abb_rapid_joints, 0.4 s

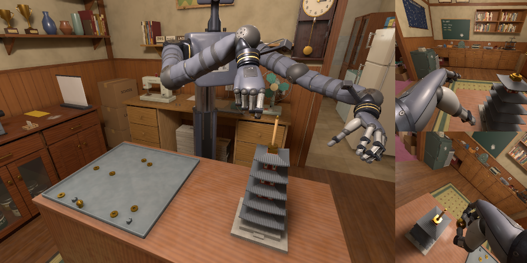R joints 74 13 -50 70 28 -96 61, 706 -107 386, 3 8 -100, 92 -40 -1, 11, tips 18 29 107, 18 64 108, 6 45 63, -10 42 56, -22 41 51. L joints 71 13 -30 17 97 -55 -34, 787 145 293, 3 -70 -71, -93 24 -28, 96, tips 15 12 123, 21 -106 124, 4 -106 125, -13 -107 122, -28 -104 102. Torso joints 805. Base. Camera 1151 -387 580, -88 23 -42, 26 97 -1
T_ROB_R: MoveAbsJ [74.4,12.7,-50.3,70.2,28.4,-95.9,60.7], vmax, fine, tool0;
T_ROB_R: g_MoveTo 10.8;
T_ROB_R: Set_thumb [17.6,28.5,106.5];
T_ROB_R: Set_index [18.1,64.2,108.1];
T_ROB_R: Set_middle [6.1,44.5,62.8];
T_ROB_R: Set_ring [-10.5,42.4,56.1];
T_ROB_R: Set_little [-21.7,40.8,51.2];
T_ROB_L: MoveAbsJ [70.8,12.5,-30.4,17.2,96.8,-55.2,-33.5], vmax, fine, tool0;
T_ROB_L: g_MoveTo 96.0;
T_ROB_L: Set_thumb [15.1,12.0,123.1];
T_ROB_L: Set_index [21.1,-105.7,124.2];
T_ROB_L: Set_middle [4.0,-106.2,125.3];
T_ROB_L: Set_ring [-12.5,-106.9,121.5];
T_ROB_L: Set_little [-28.1,-104.4,102.2];
Set_torso [805.0];
Set_base [0.0,0.0,0.0];

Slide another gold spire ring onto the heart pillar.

T_ROB_R: MoveAbsJ [79.8,3.9,-50.9,55.1,27.2,-90.3,58.2], vmax, fine, tool0;
T_ROB_R: g_MoveTo 0.0;
T_ROB_R: Set_thumb [17.3,31.3,105.0];
T_ROB_R: Set_index [18.6,59.3,106.3];
T_ROB_R: Set_middle [6.1,44.6,62.7];
T_ROB_R: Set_ring [-10.7,42.6,55.8];
T_ROB_R: Set_little [-21.2,40.8,51.1];
T_ROB_L: MoveAbsJ [70.7,12.5,-30.5,17.4,96.7,-55.1,-33.4], vmax, fine, tool0;
